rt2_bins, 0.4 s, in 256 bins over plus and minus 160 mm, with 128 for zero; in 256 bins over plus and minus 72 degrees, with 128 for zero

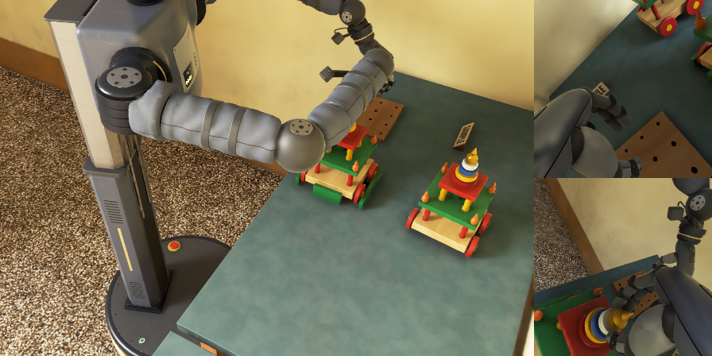R 491 103 253, 0 0 -100, -25 97 0, 28, tips 15 25 124, 24 68 125, 7 69 125, -10 40 66, -21 39 59. L 560 351 152, 0 0 -100, -88 48 0, 40, tips 15 -19 124, 24 -74 125, 7 -74 125, -10 -40 66, -22 -39 59. Base. Camera 447 -990 1101, -10 69 -71, 99 15 0

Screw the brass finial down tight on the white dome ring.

0 128 128 128 128 128 128 202 128 128 128 128 127 128 128 126 128 128 128 128 128 128 128 128 128 128 128 128 128 150 128 128 128 128 128 128 128 128 128 128 128 128 128 128 128 128 128 128
